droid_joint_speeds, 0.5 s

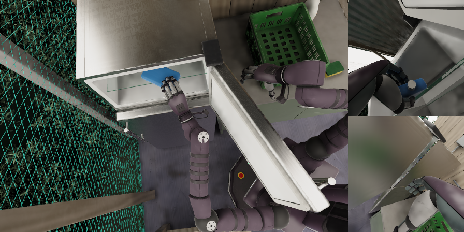R joints -46 -6 0 87 -39 84 37, 443 -155 1282, 0 0 -100, 100 0 0, 114, tips 15 -24 137, 21 109 141, 4 109 141, -13 110 136, -28 111 118. L joints 36 53 94 92 2 -29 -79, 759 19 1284, 89 -43 -15, -13 7 -99, 26, tips 15 -20 140, 21 -61 140, 4 -61 140, -12 -61 136, -28 -59 121. Torso joints 403. Camera 391 266 2145, 29 -14 -95, -78 -60 -15

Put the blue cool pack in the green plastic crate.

[0.00, 0.00, 0.00, 0.01, 0.00, 0.00, 0.00, 0.00, 0.000, 0.000, 0.000, 0.000, 0.000, 0.000, 0.000, 0.000, 0.000, 0.000, 0.000, 0.000, 0.000, 0.000, 0.000, 0.23, 0.27, 0.40, 0.31, -0.42, -0.03, 0.12, 0.91, -0.003, 0.000, 0.002, -0.001, 0.002, 0.000, 0.000, 0.000, 0.000, 0.000, 0.000, 0.000, 0.000, 0.003, -0.002, 0.001]
